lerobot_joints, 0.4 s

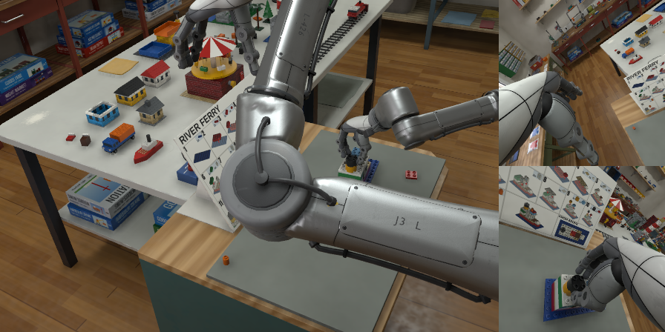R joints 8 60 -32 117 16 -75 78, 553 -442 134, 3 0 -100, 86 -50 2, 32, tips 15 27 134, 26 76 135, 7 75 135, -11 45 63. L joints 88 25 -38 95 52 -116 67, 675 -5 599, 0 0 -100, -100 0 0, 104, tips 9 10 133, 25 -112 135, 6 -113 135, -11 -113 131. Torso joints 912. Base. Camera 293 661 957, 37 -71 -60, -90 -42 -6
{"right_j1.pos": 8.4, "right_j2.pos": 59.9, "right_j3.pos": -31.7, "right_j4.pos": 117.0, "right_j5.pos": 16.1, "right_j6.pos": -74.8, "right_j7.pos": 78.4, "right_grip.pos": 31, "right_thumb_x.pos": 14.7, "right_thumb_y.pos": 27.1, "right_thumb_z.pos": 133.6, "right_index_x.pos": 25.6, "right_index_y.pos": 75.6, "right_index_z.pos": 135.5, "right_middle_x.pos": 7.2, "right_middle_y.pos": 74.9, "right_middle_z.pos": 134.7, "right_ring_x.pos": -11.0, "right_ring_y.pos": 45.4, "right_ring_z.pos": 63.0, "left_j1.pos": 88.2, "left_j2.pos": 24.9, "left_j3.pos": -38.5, "left_j4.pos": 95.0, "left_j5.pos": 52.0, "left_j6.pos": -115.8, "left_j7.pos": 66.8, "left_grip.pos": 100, "left_thumb_x.pos": 8.8, "left_thumb_y.pos": 9.9, "left_thumb_z.pos": 133.1, "left_index_x.pos": 24.9, "left_index_y.pos": -112.5, "left_index_z.pos": 134.8, "left_middle_x.pos": 6.5, "left_middle_y.pos": -112.5, "left_middle_z.pos": 135.3, "left_ring_x.pos": -11.4, "left_ring_y.pos": -113.3, "left_ring_z.pos": 131.3, "t1.pos": 912.4, "forward.pos": 0.0, "left.pos": 0.0, "turn_left.pos": 0.0}

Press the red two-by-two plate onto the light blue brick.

{"right_j1.pos": 9.1, "right_j2.pos": 61.2, "right_j3.pos": -30.4, "right_j4.pos": 119.1, "right_j5.pos": 18.2, "right_j6.pos": -77.0, "right_j7.pos": 78.1, "right_grip.pos": 32, "right_thumb_x.pos": 14.8, "right_thumb_y.pos": 26.0, "right_thumb_z.pos": 134.6, "right_index_x.pos": 25.6, "right_index_y.pos": 75.7, "right_index_z.pos": 135.5, "right_middle_x.pos": 7.2, "right_middle_y.pos": 75.9, "right_middle_z.pos": 135.7, "right_ring_x.pos": -11.0, "right_ring_y.pos": 43.1, "right_ring_z.pos": 70.8, "left_j1.pos": 88.2, "left_j2.pos": 24.9, "left_j3.pos": -38.5, "left_j4.pos": 95.0, "left_j5.pos": 52.0, "left_j6.pos": -115.7, "left_j7.pos": 66.8, "left_grip.pos": 100, "left_thumb_x.pos": 8.8, "left_thumb_y.pos": 9.9, "left_thumb_z.pos": 133.1, "left_index_x.pos": 24.9, "left_index_y.pos": -112.5, "left_index_z.pos": 134.8, "left_middle_x.pos": 6.5, "left_middle_y.pos": -112.5, "left_middle_z.pos": 135.3, "left_ring_x.pos": -11.4, "left_ring_y.pos": -113.3, "left_ring_z.pos": 131.3, "t1.pos": 912.3, "forward.pos": 0.1, "left.pos": 0.0, "turn_left.pos": 0.0}
